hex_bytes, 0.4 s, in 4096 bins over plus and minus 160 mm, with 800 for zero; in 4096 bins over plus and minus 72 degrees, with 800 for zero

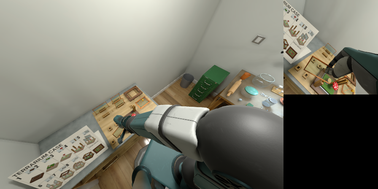R -141 637 178, -7 100 -7, -73 0 68, 0, tips 15 41 124, 17 53 125, 7 45 62. Base. Head 28 56. Camera 1756, 0 83 56, 100 0 0

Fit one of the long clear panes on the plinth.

800800800800800800FFF8008008008008008008008008008E17EE6F6800800
